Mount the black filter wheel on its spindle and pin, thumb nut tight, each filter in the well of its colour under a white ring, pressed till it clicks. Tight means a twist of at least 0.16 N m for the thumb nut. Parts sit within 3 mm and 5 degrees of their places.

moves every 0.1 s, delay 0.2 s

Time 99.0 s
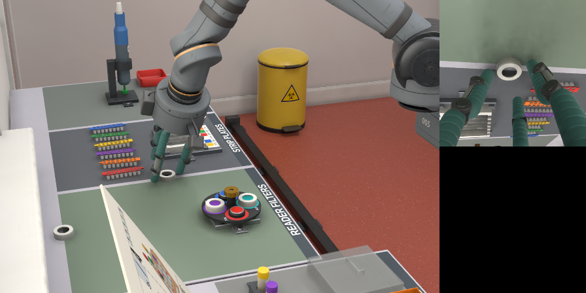C525 R475653550476592533458521412053e528539518

R500500500
R500501500500500500484
hold
R499500500
hold
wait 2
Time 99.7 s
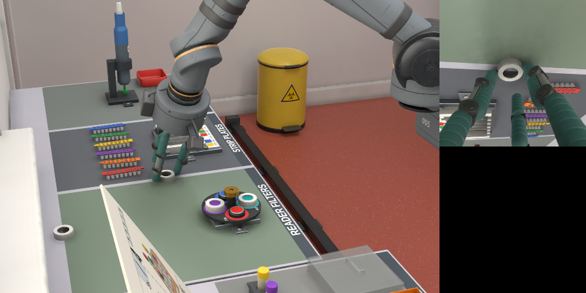C525 R474654550476591533458521412042e528540518

R501500500500500500495
hold
R500500500
hold
hold
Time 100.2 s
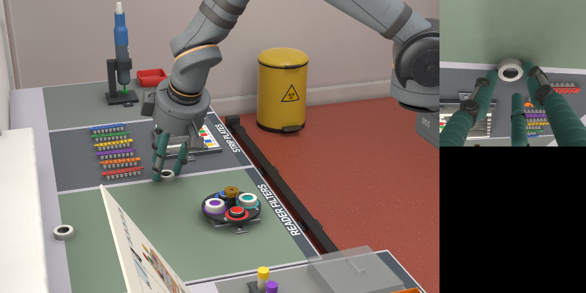C525 R474654550476591533458521412041e528540518

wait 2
R503492497
R508484493500501500500
R520482483500505499500
R531486473499509499500
R537490467500512499500
R539492466500513499500
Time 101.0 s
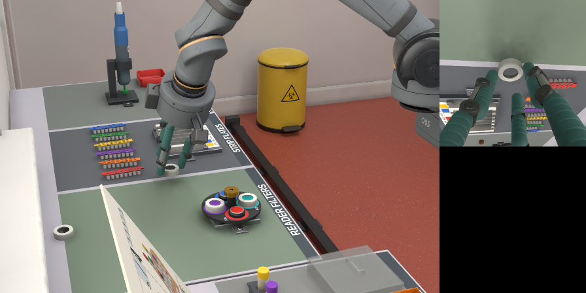C525 R478648546477592533455520413041e532535515

R536494469500512499500
R531496474500510500500
R525498480501507500500
R519499484501505499500
R513500488500503499500
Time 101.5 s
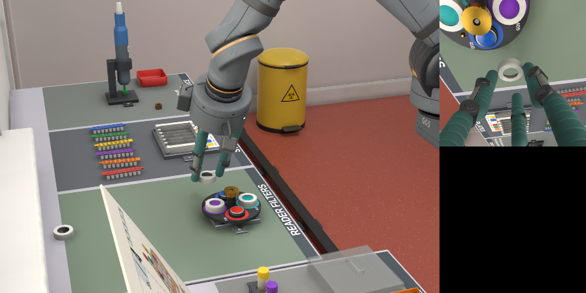C525 R497644529484592537438520424041e544528500

R509502492499502499500
R506504496
R502504498
hold
hold
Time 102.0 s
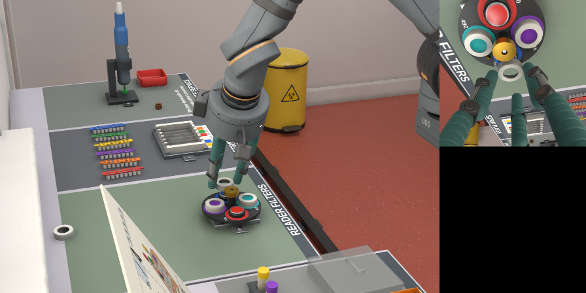C525 R504644523487592538434521428041e547528496

hold
R501503498
R502505496
R501506496
R500506498
R500505500
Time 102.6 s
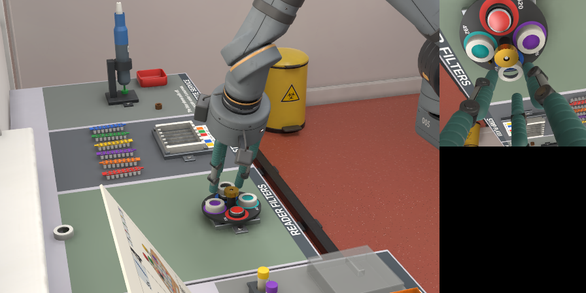C525 R505646522487592538434521428041e546529495

R500504500500500500510
R500502500500500500506
hold
hold
hold
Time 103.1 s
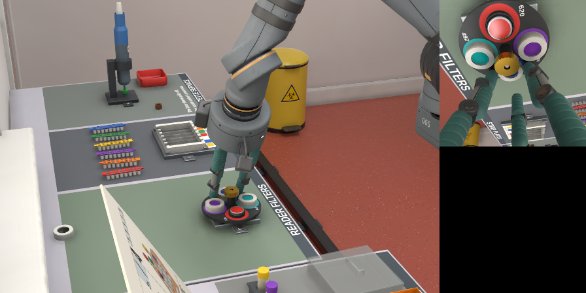C525 R505648522487592538434521428045e545530494

hold
R500498500497500499500
R500495499492501498500
R501495499488501496500
R502497499485501494471
R501499498484501494500
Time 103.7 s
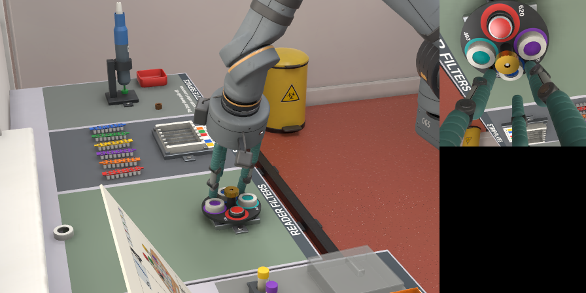C525 R505647521489594533434518427047e545528497

R500500497484501495500
R501502497485501495500
R500504497486501495500
R499505498491501497500
R499506499
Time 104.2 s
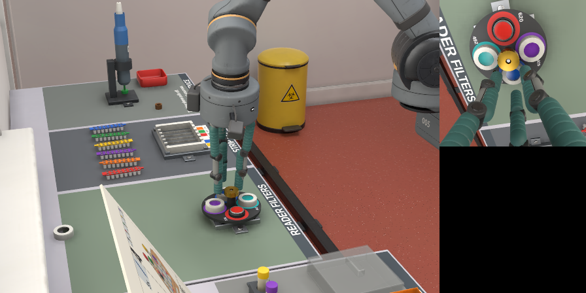C525 R505646521499600508433505426026e541525511

R500506499
R500507500
R500509500
R500511500
R500513500
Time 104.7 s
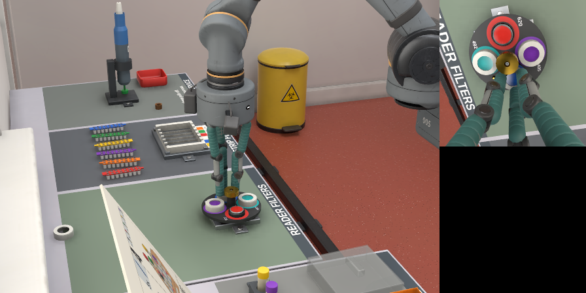C525 R505648520501600500433500426018e538527516

R500514500
hold
hold
R500506499
R500497499
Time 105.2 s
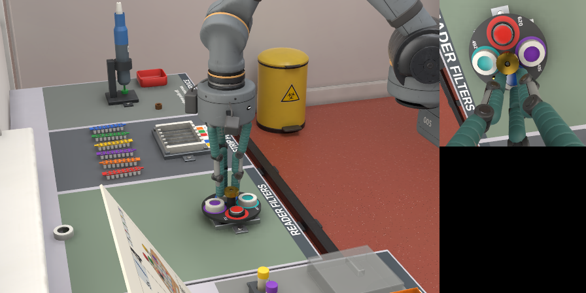C525 R505649520500600499433500426018e538527516

R500488499
R498478499500500501535
R490469497498499502500
R478467494496499503500
R464477490493498504500
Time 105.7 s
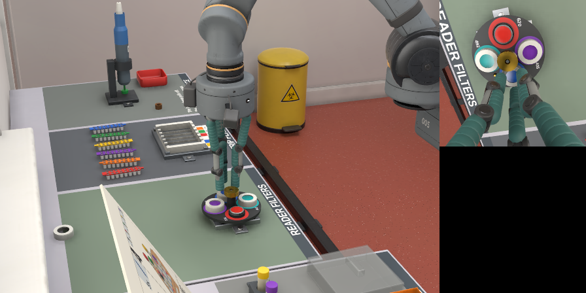C525 R505644520501600499433500426019e542524515

R454489486491497506500
R448497484489497507500
R447500483487497509500
R447500484486497510500
R447499485486497511500
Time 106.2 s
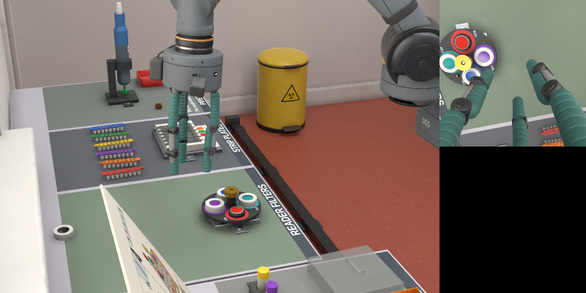C525 R485633514492599487436485424053e538526519

R447499484487497511500
R447499484487497511500
R448500484488497511500
R450502485489498510500
R458509488491499508500
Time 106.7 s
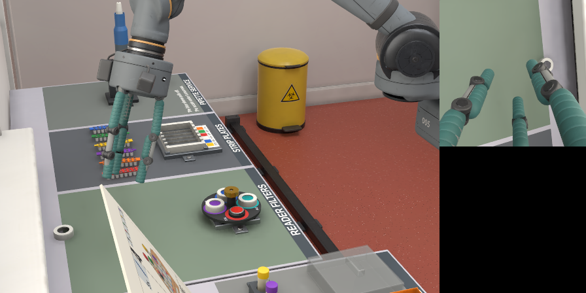C525 R457633506477590464446457428053e525538526

R468516491494499506500
R481520495496499504500
R490520497
R496517499
R499513500500501501500
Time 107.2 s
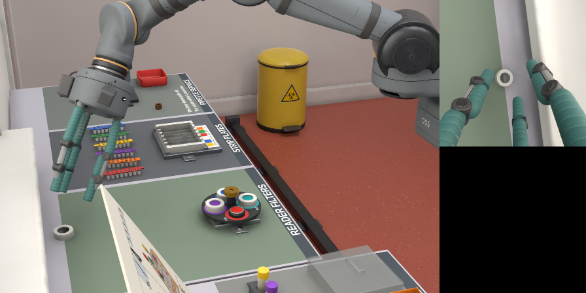C525 R438639501469582451454442433053e514555530

R499509500
R500506500
hold
hold
hold
